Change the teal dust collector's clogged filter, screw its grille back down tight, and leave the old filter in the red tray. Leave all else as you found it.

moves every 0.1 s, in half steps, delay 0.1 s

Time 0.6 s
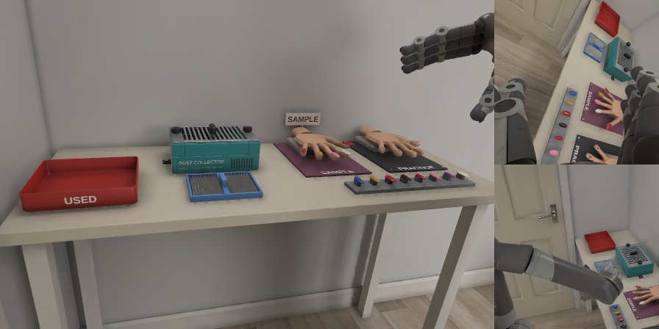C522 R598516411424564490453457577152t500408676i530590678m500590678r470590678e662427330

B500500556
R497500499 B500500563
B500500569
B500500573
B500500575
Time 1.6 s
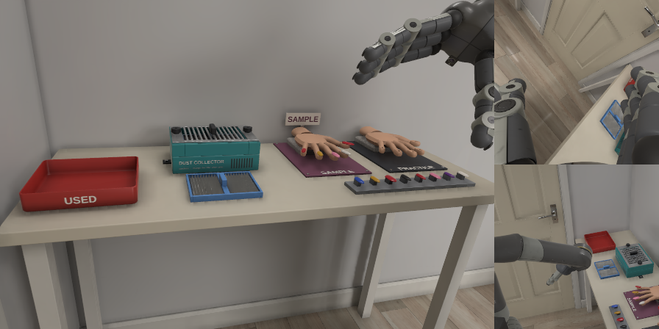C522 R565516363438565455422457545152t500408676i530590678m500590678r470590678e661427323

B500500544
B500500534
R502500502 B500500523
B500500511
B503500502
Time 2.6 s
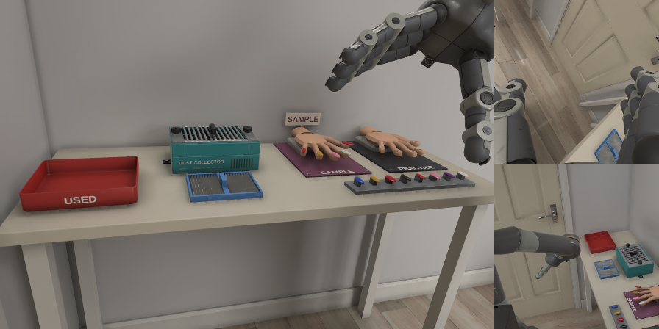C522 R551516348445564447417457534152t500408676i530590678m500590678r470590678e652427321

B554500500
B559500500
B563500499
B565500499
B567500500
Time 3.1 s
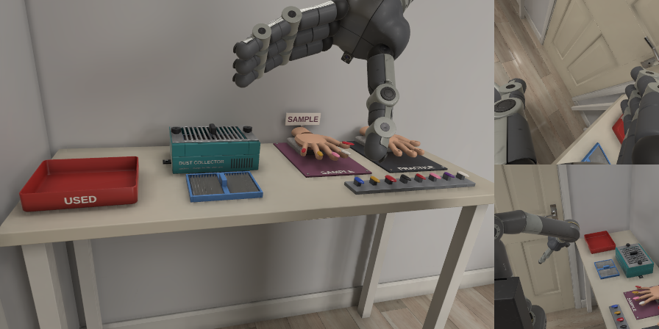C522 R515516346445565447417457534152t500408676i530590678m500590678r470590678e615427319

B566500500
B564500500
B560500500
B556500500
B549500500
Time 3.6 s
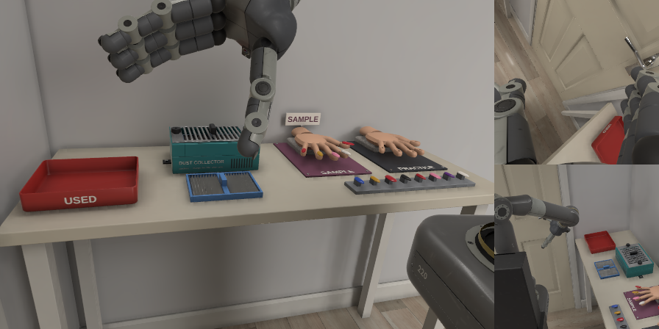C522 R480516344445565447417457534152t500408676i530590678m500590678r470590678e580427317

B542500500
B533500500
B524500500
B515500500
B506500499
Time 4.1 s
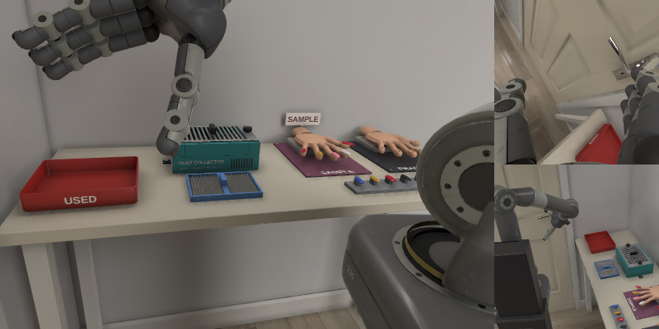C522 R464516343445565447416457534152t500408676i530590678m500590678r470590678e565427316

B500500493
B499500483
B500500471
R500500502 B500500460
B500500451
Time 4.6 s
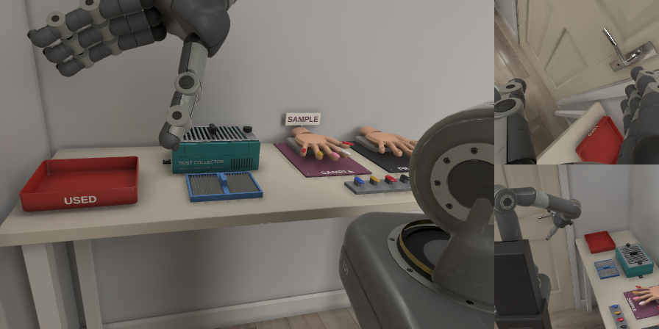C522 R465516350442565451419457540152t500408676i530590678m500590678r470590678e563427317

B500500443
B500500436
B500500430
R500500502 B500500427
B500500424
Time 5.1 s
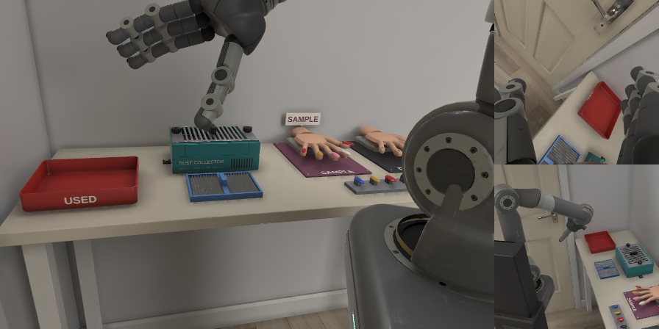C522 R476516376431565466431457558152t500408676i530590678m500590678r470590678e563427320

B500500424
B500500425
B500500428
B500500432
B500500438
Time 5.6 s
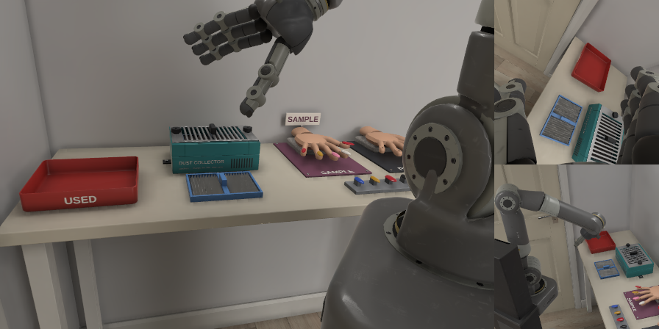C522 R497516402425565487450457575152t500408676i530590678m500590678r470590678e564427324

B500500446
B500500455
R499500498 B500500465
B500500475
B500500486
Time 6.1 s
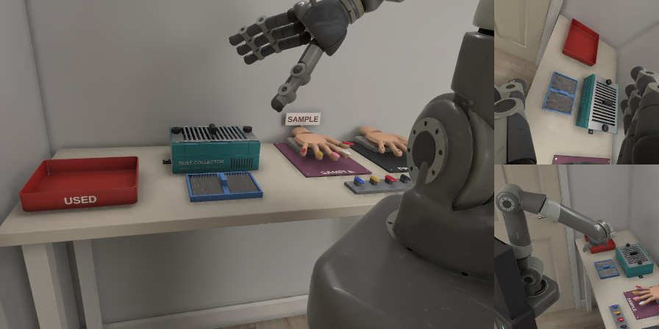C522 R513516415424564501465457583152t500408676i530590678m500590678r470590678e565427326

R497500499
hold
hold
hold
R497500517489514495500t500503500i500497500m500497500r500497500
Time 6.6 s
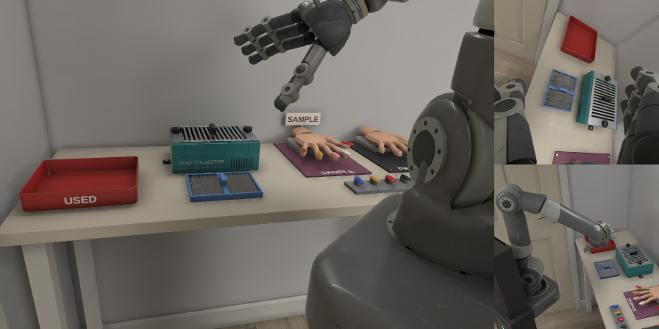C522 R514516416424565502466457583152t500408676i530590678m500590678r470590678e565427326

R492500532477528491500t500511500i500489500m500489500r500489500
R491502544471540489500t500512500i500489500m500489500r500489500
R491504552467548486500t500510499i500489499m500489499r500489499
R488504554467552486500t500508499i500490499m500490499r500490499
R488506554469554490500t500507500i500489500m500489500r500489500
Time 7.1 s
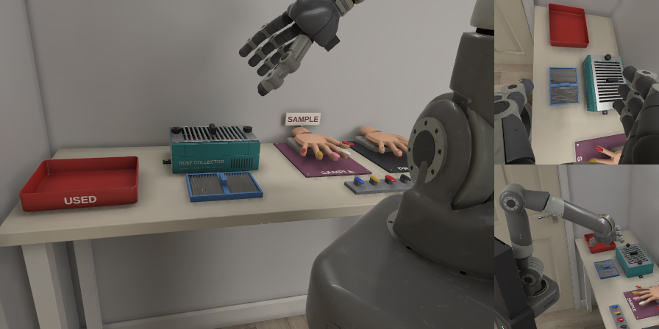C522 R512517428434574510499486599130t500421676i530574678m500574678r470574678e564427331

R490508553472556490500t500506500i500488500m500488500r500488500
R489508551474556491500t500507500i500488500m500488500r500488500
R488510549476554492500t500507500i500488500m500488500r500488500
R489514548479554495500t500508499i500488500m500488500r500488500
R491516547481556496500t500509499i500488500m500488500r500488500
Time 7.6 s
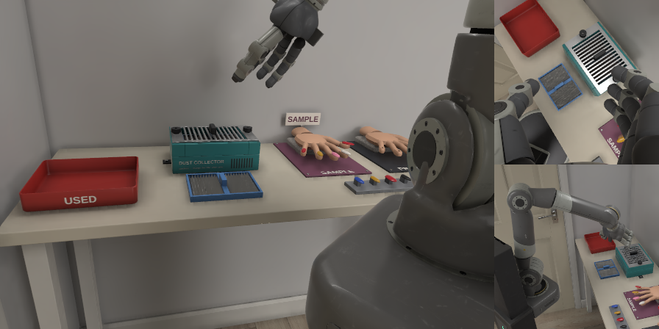C522 R509520441446582519544508589106t500430676i530559678m500559678r470559678e563428336

R490518546482556498500t500510499i500488500m500488500r500488500
R490522546484556498500t500510500i500488500m500488500r500488500
R490526543486558500500t500511500i500488500m500488500r500488500
R490526543487560499500t500511500i500488500m500488500r500488500
R493532536489558502500t500511500i500488500m500488500r500488500
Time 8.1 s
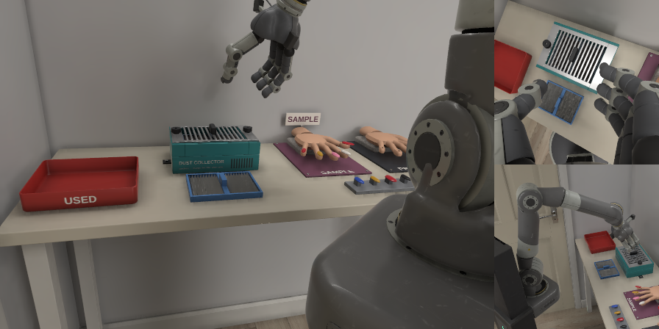C522 R506526454461587530584520551074t500443676i530541678m500541678r470541678e562429345

R493538529493554504500t500512500i500495500m500495500r500495500e478506522
R496540522493554504500t500512500i500495500m500495500r500495500
R493540519493554504500t500512500i500496500m500496500r500496500
R497540514496550505500t500512500
R497534507499542506500t500501500i500499500m500499500r500499500
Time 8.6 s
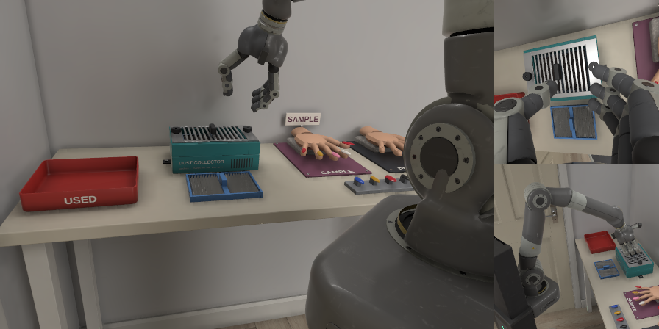C522 R505536462476589539597526502048t500459676i530531678m500531678r470531678e556431352

R498520501501524502500t500504499i500497499m500497499r500497499
R500508500500508500500t500505500i500499500m500499500r500499500
R502500499500502500500t500505500
Rt500504500i500501500m500501500r500501500
Ri500499500m500499500r500499500
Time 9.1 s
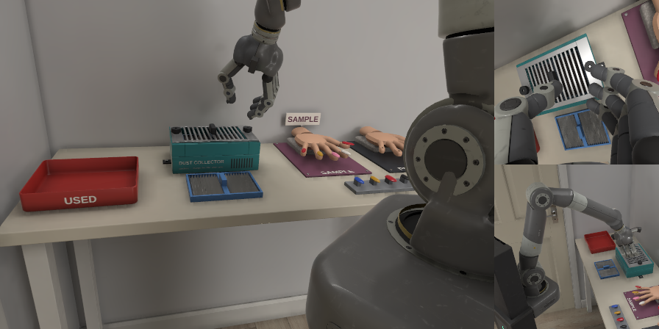C522 R505540462481588543595527487039t500466676i530529678m500529678r470529678e553431354

R501500502498502501500t500503500
R503500508493514504500
R505502514485532510500t500507498i500497499m500497499r500497499
R506504523474556515500t500501500i500499500m500499500r500499500
R509508530466576521500i500501500m500501500r500501500
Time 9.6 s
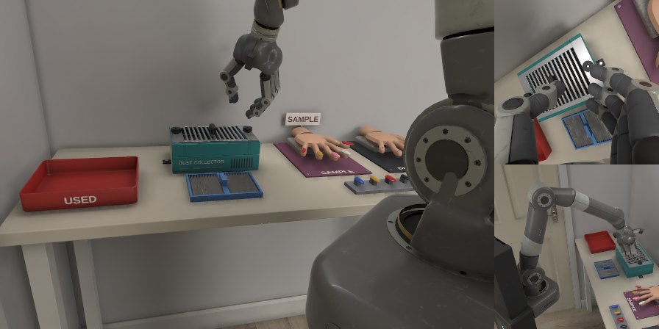C522 R506540465484592537586531460032t500471675i530527677m500527677r470527677e550433358

R507514532465588519500
R509520530465592516500
R505524525466592511500
R505526521470588506500
R502522513479568502500
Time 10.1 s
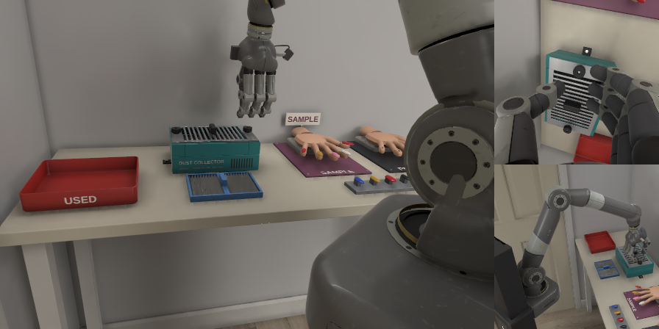C522 R508545472493598516526518405035t500470675i530528678m500528678r470528678e541440371

R502516506488544501500e454526517
R502512503490534500500e433530502
R499512503490532500500e425536500
R501512504492532498500e426542502
R502514503492532498500e423550504
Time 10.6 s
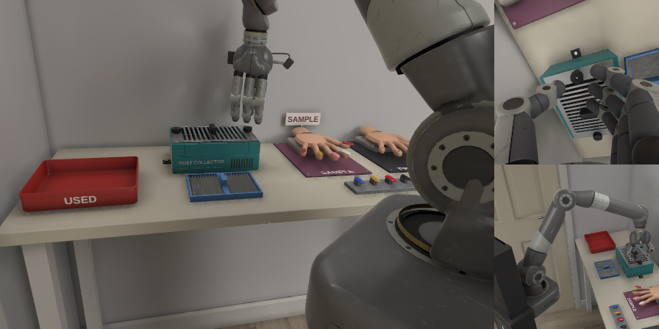C522 R508550473497600506484505401035t500470675i530528678m500528678r470528678e525449376

R499526503491536497500e414566508
R498534504492534496500e419574509
R499530503496518498500e448554506
R503518501e478524503
Re491508501
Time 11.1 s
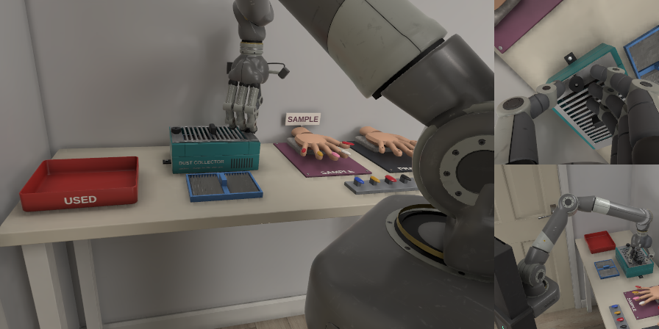C522 R508557474500600500460500408035t500470675i530528678m500528678r470528678e504466377

R502502499500500500500
hold
R500500500
R501500502t500505500i500495500m500495500r500495500
R501502502t500511500i500489500m500489500r500489500
R502502499500498500500t500511500i500489500m500489500r500489500e493508500
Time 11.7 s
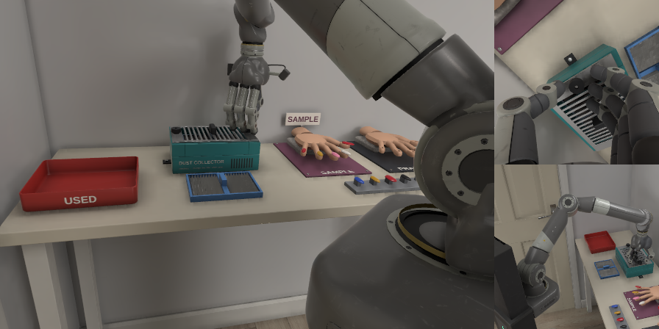C522 R508557474500600500460500408034t500470675i530528678m500528678r470528678e504467377

R502502499500496500500t500501500i500499500m500499500r500499500
R500502500500496500500t500503498i500501499m500499499r500501499
Rt500508496i500500499m500496498r500500499
R500500500500498500500t500512495i500496498m500494497r500496498
R499500498500496500500t500510496m500494498
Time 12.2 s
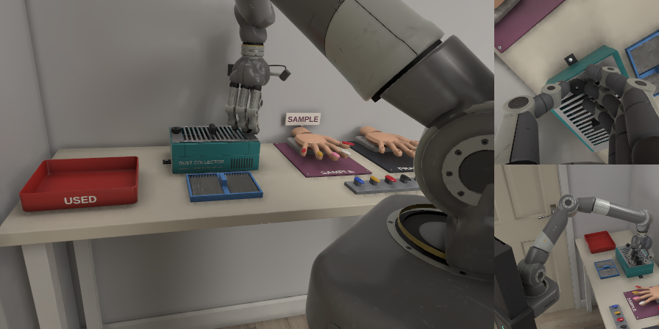C522 R509558474500600500462500407022t500478675i530521677m500523678r470521677e503467377

R499500498500492500500t500510497i500496499m500492498r500496499
R498500497500480500500
R498500497500464500500
R499500498500448500500t500510497i500498500m500491498r500498500
R499500498500432500500t500511496
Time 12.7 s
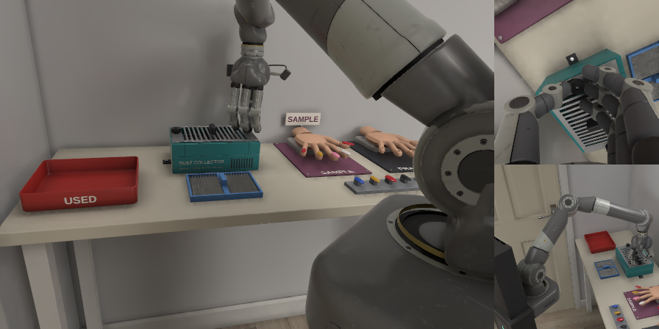C522 R509558474500600500478500402020t500479674i530516676m500522678r470516676e505466377

R501502497500414500500m500490497
R501502497498402501500i500499500r500499500
R501500497498398501500i500499500r500499500
R501502497500396500500
R501502497500396500500
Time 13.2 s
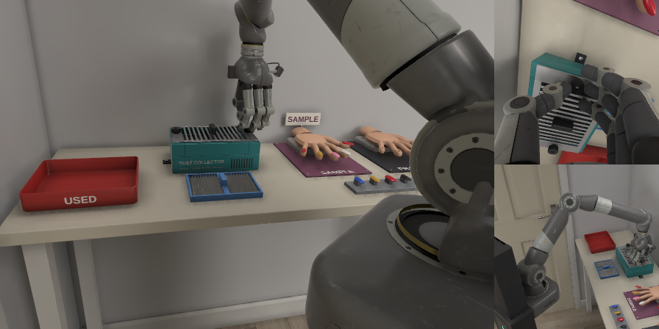C522 R508557474500600500564500423019t500480675i530514676m500522678r470514676e515459380

R503500498500398500500m500490497
R503502498500398500500
R503502498500398500500
R504502499500398500500
R504502499500396500500
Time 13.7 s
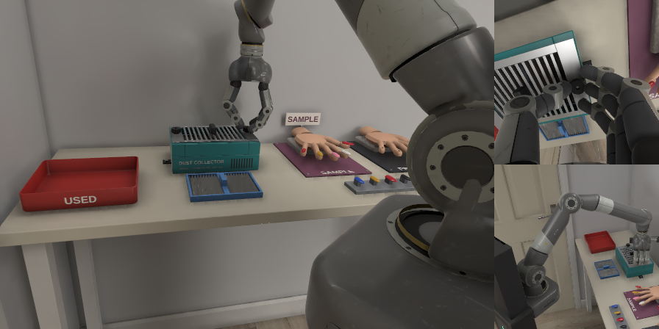C522 R508558474500600500600500501019t500480674i530514676m500522678r470514676e522455382

R504502499500396500500
R504502499500398500500m500489497
R504502499500398500500
R504502502500396500500
R504502502500396500500t500511497
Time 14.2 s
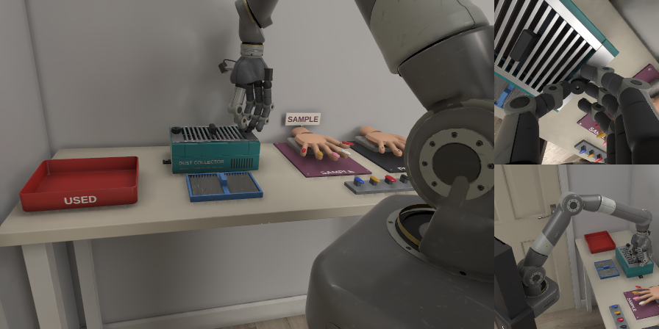C522 R508557473500600500554500584019t500480674i530514676m500522678r470514676e530452384

R504502502500398500500
R504502502500398500500
R502502503500396500500
R501502502500396500500
R501502502500398500500
